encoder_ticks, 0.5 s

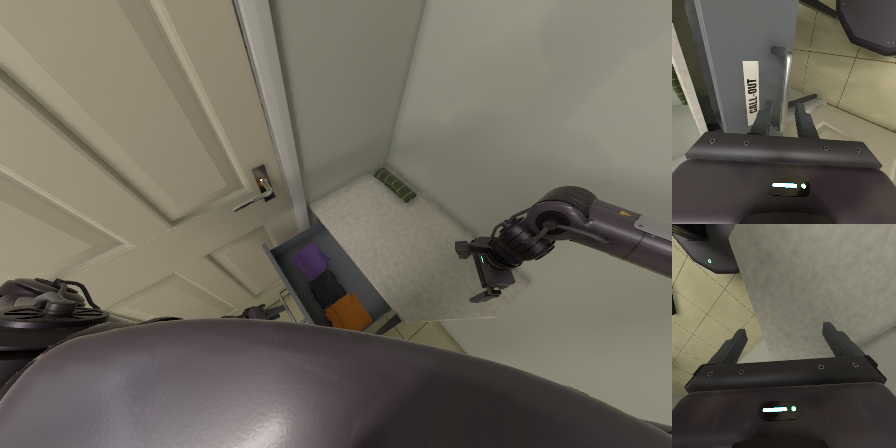R joints 94 71 -115 117 -70 -8 39, 379 -311 952, 0 0 -100, 100 9 0, 110. L joints 18 60 -110 88 36 5 -42, 251 231 714, 52 -52 -68, -48 48 -73, 32. Torso joints 833. Base. Head 9 57. Camera 123 11 1531, 53 8 -84, 15 -99 0
3115,2851,745,3376,1246,1955,2495,110,2257,2736,797,3045,2461,2105,1568,32,833,0,0,2048,2147,2699

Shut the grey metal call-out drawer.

3115,2851,745,3376,1246,1955,2495,110,2257,2711,804,3020,2452,2100,1576,28,833,0,0,2048,2148,2698
